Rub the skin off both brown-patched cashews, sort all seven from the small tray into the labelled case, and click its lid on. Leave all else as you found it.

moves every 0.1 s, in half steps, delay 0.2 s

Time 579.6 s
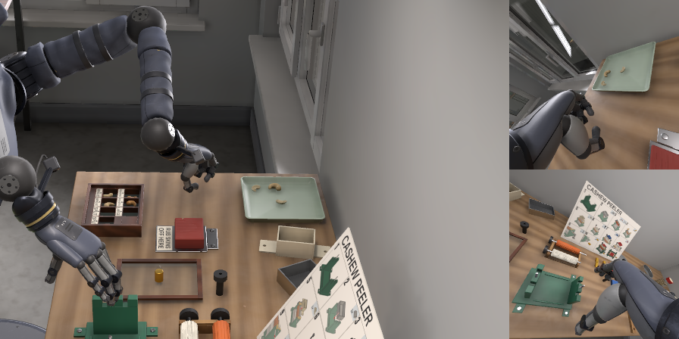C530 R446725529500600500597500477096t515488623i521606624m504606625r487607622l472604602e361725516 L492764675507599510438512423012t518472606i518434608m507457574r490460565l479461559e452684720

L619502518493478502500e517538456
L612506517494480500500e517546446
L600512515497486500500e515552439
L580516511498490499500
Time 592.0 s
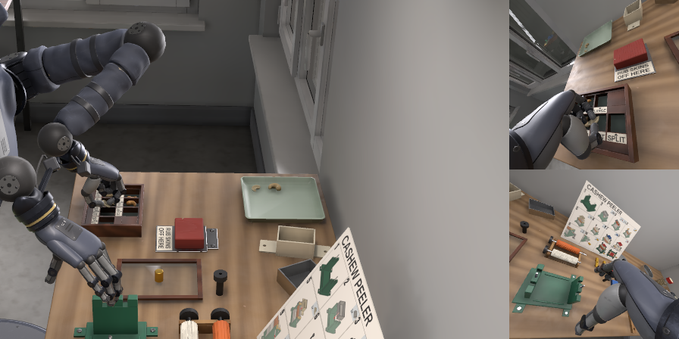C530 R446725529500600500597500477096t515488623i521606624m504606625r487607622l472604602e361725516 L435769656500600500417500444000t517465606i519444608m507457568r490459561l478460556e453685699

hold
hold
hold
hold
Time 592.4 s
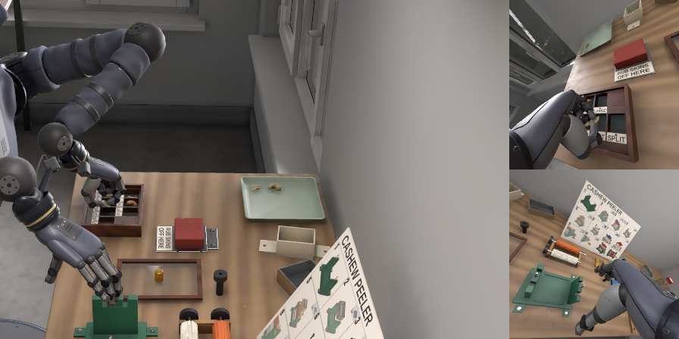C530 R446725529500600500597500477096t515488623i521606624m504606625r487607622l472604602e361725516 L435769656500600500417500444000t517465606i519444608m507457568r490459561l478460556e453685699

hold
hold
hold
hold
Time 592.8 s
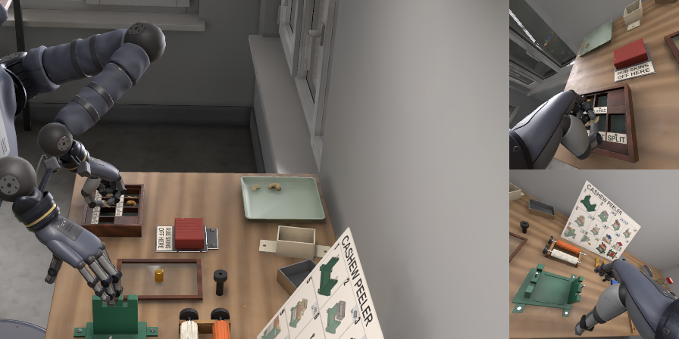C530 R446725529500600500597500477096t515488623i521606624m504606625r487607622l472604602e361725516 L435769656500600500417500444000t517465606i519444608m507457568r490459561l478460556e453685699

hold
hold
hold
hold
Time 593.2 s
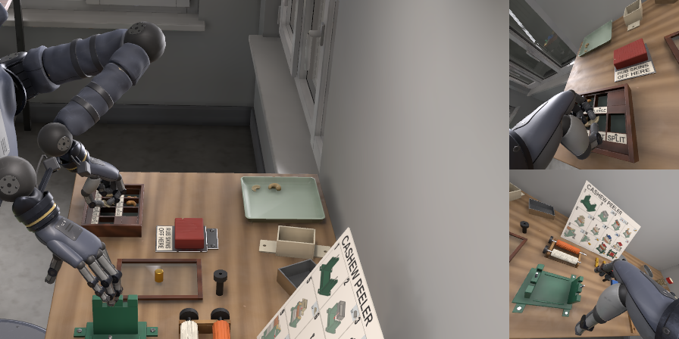C530 R446725529500600500597500477096t515488623i521606624m504606625r487607622l472604602e361725516 L435769656500600500417500444000t517465606i519444608m507457568r490459561l478460556e453685699

hold
hold
hold
hold
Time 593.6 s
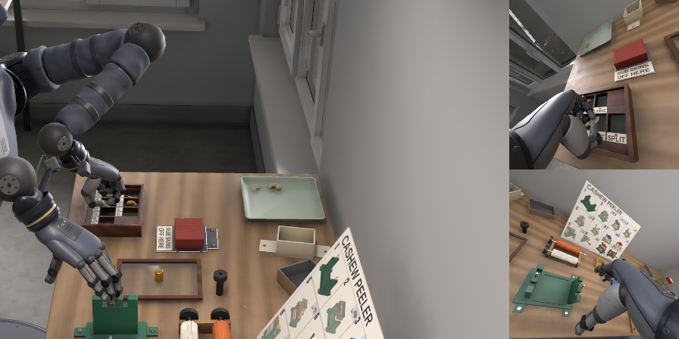C530 R446725529500600500597500477096t515488623i521606624m504606625r487607622l472604602e361725516 L435769656500600500417500444000t517465606i519444608m507457568r490459561l478460556e453685699

hold
hold
hold
hold
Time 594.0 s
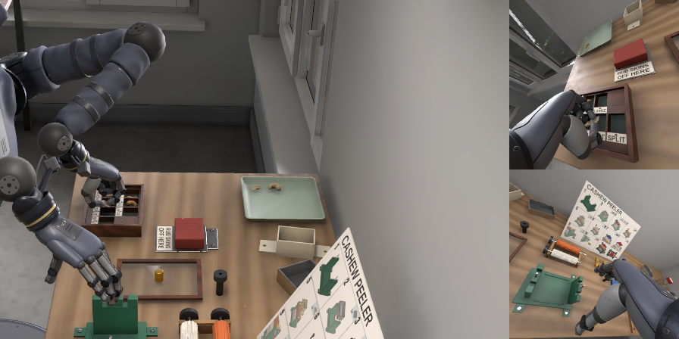C530 R446725529500600500597500477096t515488623i521606624m504606625r487607622l472604602e361725516 L435769656500600500417500444000t517465606i519444608m507457568r490459561l478460556e453685699

hold
hold
hold
L500510500
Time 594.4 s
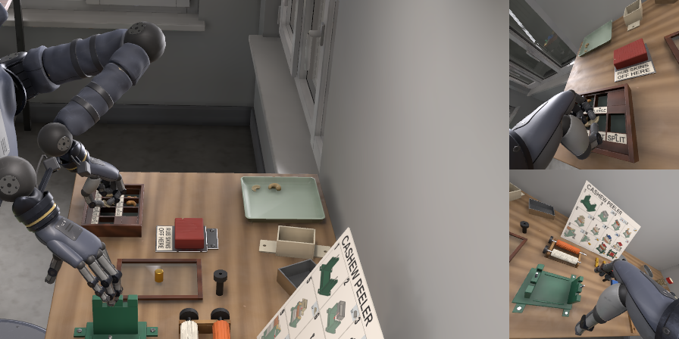C530 R446725529500600500597500477096t515488623i521606624m504606625r487607622l472604602e361725516 L435769656500600500417500444000t517465606i519444608m507457568r490459561l478460556e453685699

L500518500
L500522500
L500518500
L500510500
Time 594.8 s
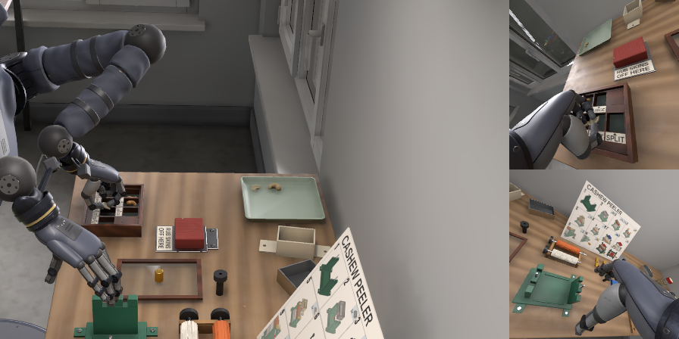C530 R446725529500600500597500477096t515488623i521606624m504606625r487607622l472604602e361725516 L435771656500600500418500443000t517465606i519444608m507457568r490459561l478460556e454686699

L500504500
hold
hold
hold
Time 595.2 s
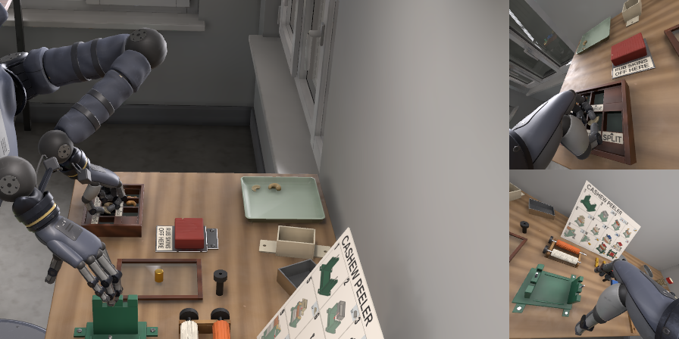C530 R446725529500600500597500477096t515488623i521606624m504606625r487607622l472604602e361725516 L435774656500600500417500444000t517465606i519444608m507457568r490459561l478460556e454688698

hold
hold
hold
hold
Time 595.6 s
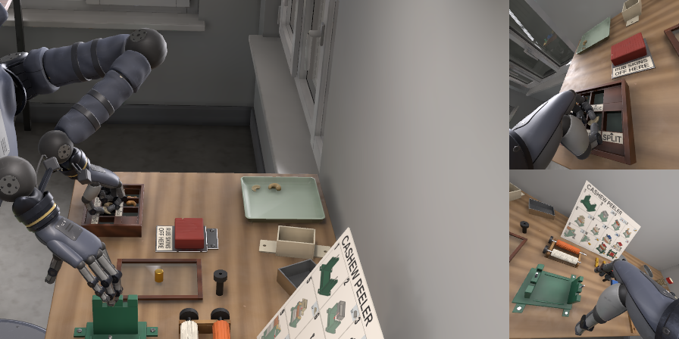C530 R446725529500600500597500477096t515488623i521606624m504606625r487607622l472604602e361725516 L435774656500600500417500444000t517465606i519444608m507457568r490459561l478460556e454688698

hold
hold
hold
hold
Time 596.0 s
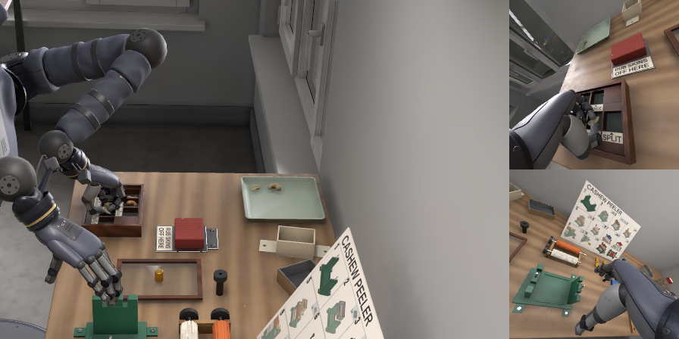C530 R446725529500600500597500477096t515488623i521606624m504606625r487607622l472604602e361725516 L435774656500600500417500444000t517465606i519444608m507457568r490459561l478460556e454688698

hold
hold
hold
hold
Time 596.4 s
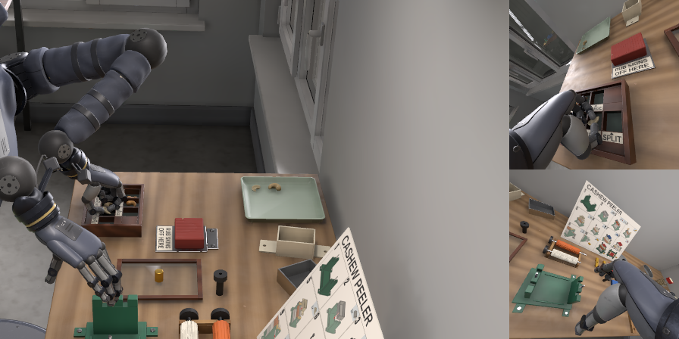C530 R446725529500600500597500477096t515488623i521606624m504606625r487607622l472604602e361725516 L435774656500600500417500444000t517465606i519444608m507457568r490459561l478460556e454688698

hold
hold
hold
hold
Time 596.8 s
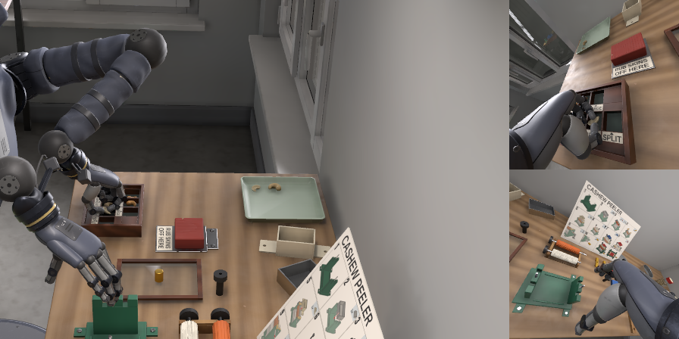C530 R446725529500600500597500477096t515488623i521606624m504606625r487607622l472604602e361725516 L435774656500600500417500444000t517465606i519444608m507457568r490459561l478460556e454688698

hold
hold
hold
hold
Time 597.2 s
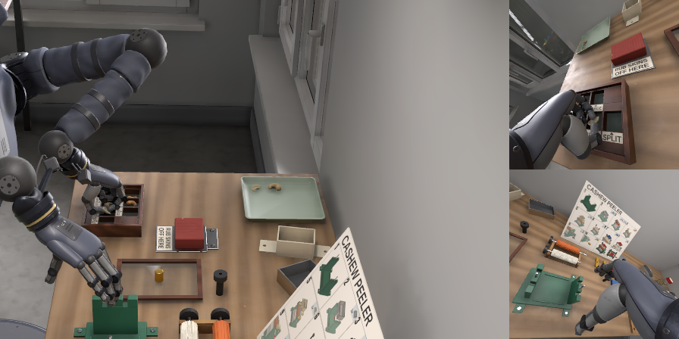C530 R446725529500600500597500477096t515488623i521606624m504606625r487607622l472604602e361725516 L435774656500600500417500444000t517465606i519444608m507457568r490459561l478460556e454688698

hold
hold
hold
hold
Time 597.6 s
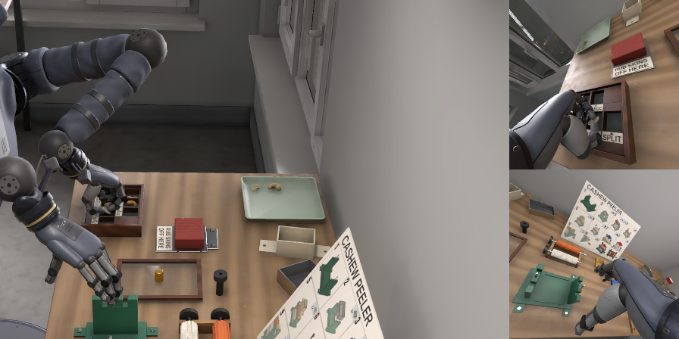C530 R446725529500600500597500477096t515488623i521606624m504606625r487607622l472604602e361725516 L435774656500600500417500444000t517465606i519444608m507457568r490459561l478460556e454688698

hold
hold
hold
hold
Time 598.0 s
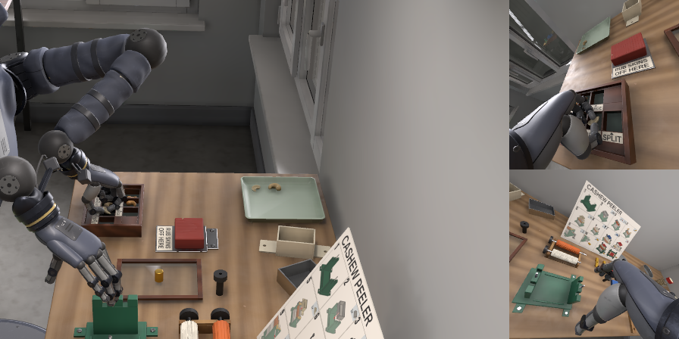C530 R446725529500600500597500477096t515488623i521606624m504606625r487607622l472604602e361725516 L435774656500600500417500444000t517465606i519444608m507457568r490459561l478460556e454688698

hold
hold
hold
hold
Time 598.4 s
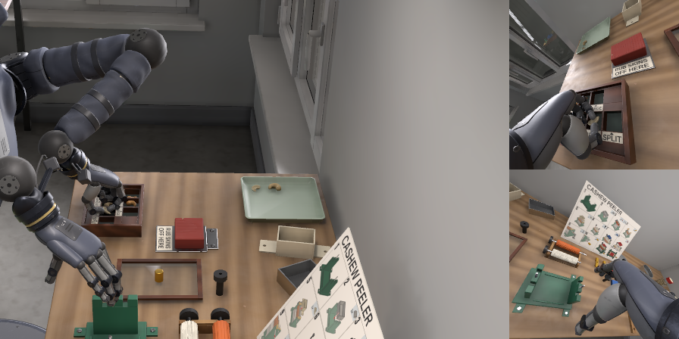C530 R446725529500600500597500477096t515488623i521606624m504606625r487607622l472604602e361725516 L435774656500600500417500444000t517465606i519444608m507457568r490459561l478460556e454688698

hold
hold
hold
hold
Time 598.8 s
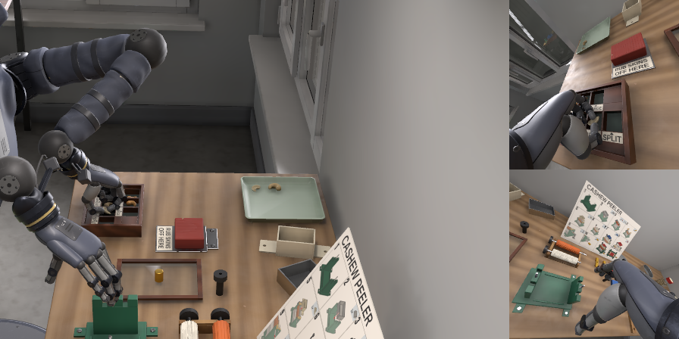C530 R446725529500600500597500477096t515488623i521606624m504606625r487607622l472604602e361725516 L435774656500600500417500444000t517465606i519444608m507457568r490459561l478460556e454688698

hold
hold
hold
hold
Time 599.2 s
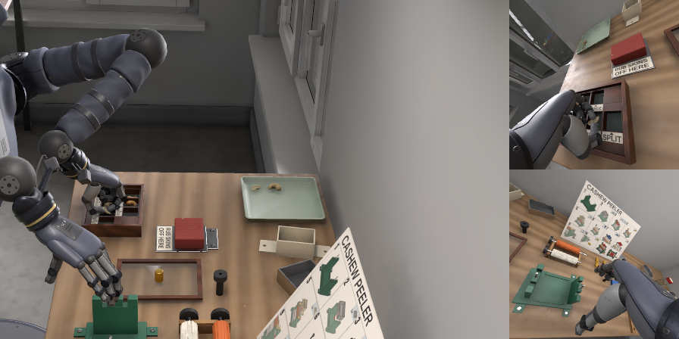C530 R446725529500600500597500477096t515488623i521606624m504606625r487607622l472604602e361725516 L435774656500600500417500444000t517465606i519444608m507457568r490459561l478460556e454688698

hold
hold
hold
hold
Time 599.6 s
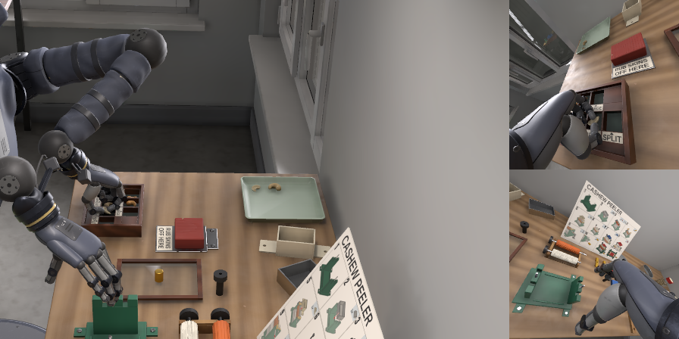C530 R446725529500600500597500477096t515488623i521606624m504606625r487607622l472604602e361725516 L435774656500600500417500444000t517465606i519444608m507457568r490459561l478460556e454688698

hold
hold
hold
hold
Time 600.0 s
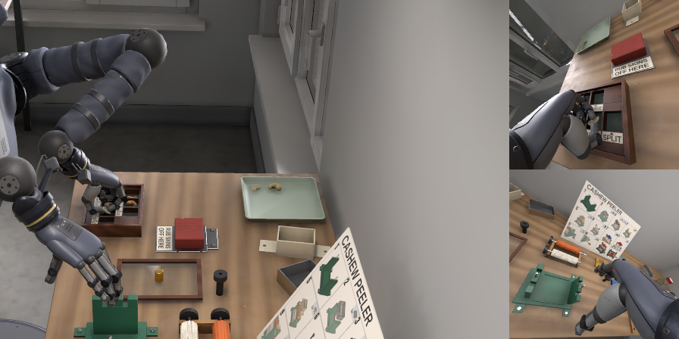C530 R446725529500600500597500477096t515488623i521606624m504606625r487607622l472604602e361725516 L435774656500600500417500444000t517465606i519444608m507457568r490459561l478460556e454688698

hold
hold
hold
hold
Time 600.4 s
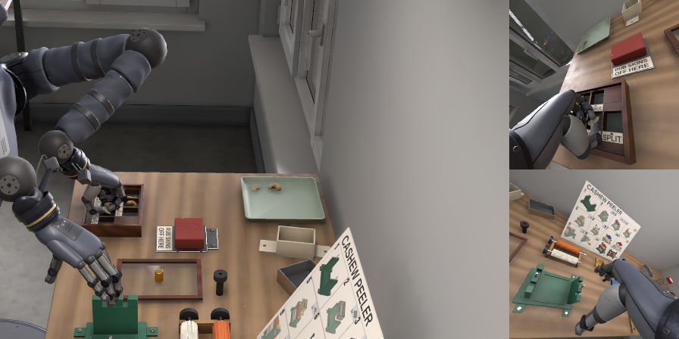C530 R446725529500600500597500477096t515488623i521606624m504606625r487607622l472604602e361725516 L435774656500600500417500444000t517465606i519444608m507457568r490459561l478460556e454688698

hold
hold
hold
hold
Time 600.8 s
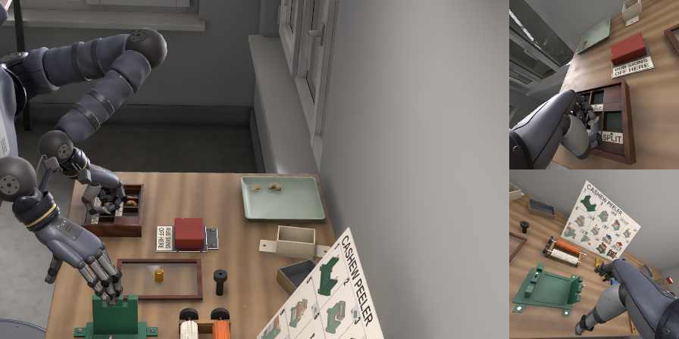C530 R446725529500600500597500477096t515488623i521606624m504606625r487607622l472604602e361725516 L435774656500600500417500444000t517465606i519444608m507457568r490459561l478460556e454688698

hold
hold
hold
hold
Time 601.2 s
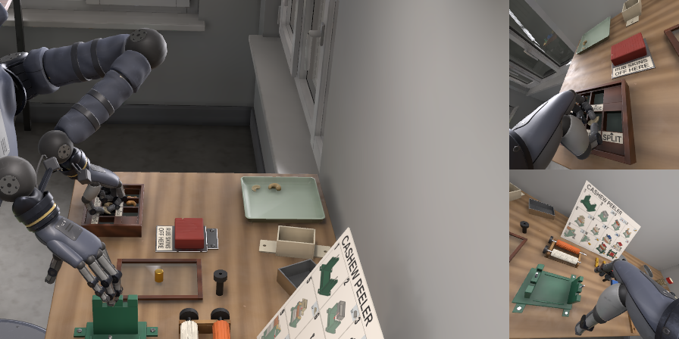C530 R446725529500600500597500477096t515488623i521606624m504606625r487607622l472604602e361725516 L435774656500600500417500444000t517465606i519444608m507457568r490459561l478460556e454688698

hold
hold
hold
hold
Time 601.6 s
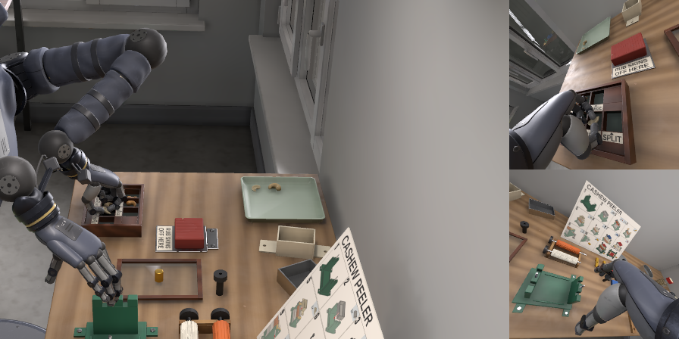C530 R446725529500600500597500477096t515488623i521606624m504606625r487607622l472604602e361725516 L435774656500600500417500444000t517465606i519444608m507457568r490459561l478460556e454688698

hold
hold
hold
hold
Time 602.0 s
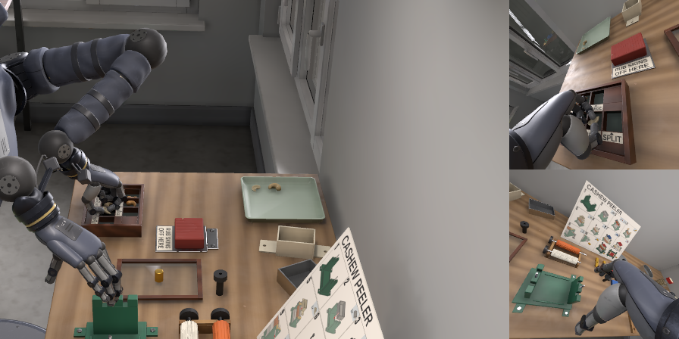C530 R446725529500600500597500477096t515488623i521606624m504606625r487607622l472604602e361725516 L435774656500600500417500444000t517465606i519444608m507457568r490459561l478460556e454688698

hold
hold
hold
hold
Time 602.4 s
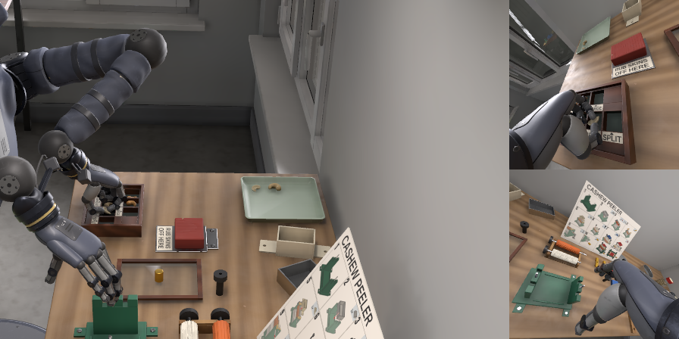C530 R446725529500600500597500477096t515488623i521606624m504606625r487607622l472604602e361725516 L435774656500600500417500444000t517465606i519444608m507457568r490459561l478460556e454688698

hold
hold
hold
hold
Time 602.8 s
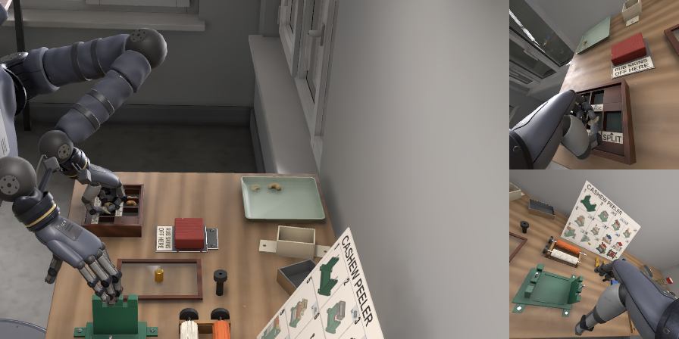C530 R446725529500600500597500477096t515488623i521606624m504606625r487607622l472604602e361725516 L435774656500600500417500444000t517465606i519444608m507457568r490459561l478460556e454688698

hold
hold
hold
hold
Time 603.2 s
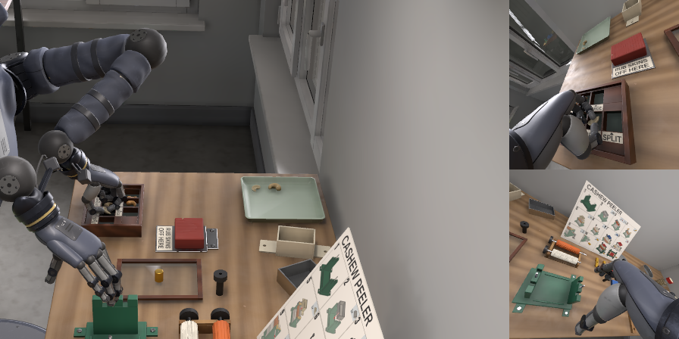C530 R446725529500600500597500477096t515488623i521606624m504606625r487607622l472604602e361725516 L435774656500600500417500444000t517465606i519444608m507457568r490459561l478460556e454688698

hold
hold
hold
hold
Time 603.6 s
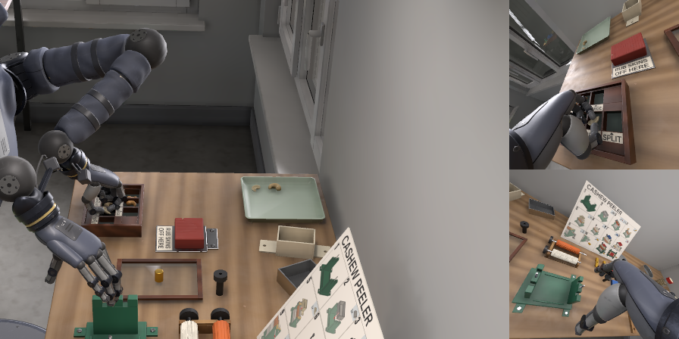C530 R446725529500600500597500477096t515488623i521606624m504606625r487607622l472604602e361725516 L435774656500600500417500444000t517465606i519444608m507457568r490459561l478460556e454688698

Lt501499500
Li500501499
Lt500501500i500499500
Lt500502500i500498500
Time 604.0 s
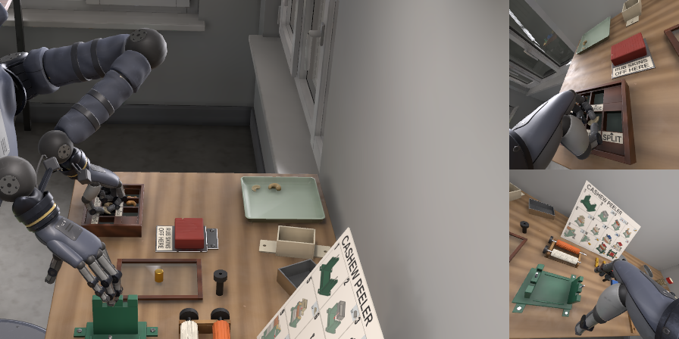C530 R446725529500600500597500477096t515488623i521606624m504606625r487607622l472604602e361725516 L435774656500600500417500444000t517466606i519444608m507457568r490459561l478460556e454688698

Lt500504501i500497500
Lt500505500i500496500
Lt499507500i498490500m500500503r500500502l500500502
Lm500500504
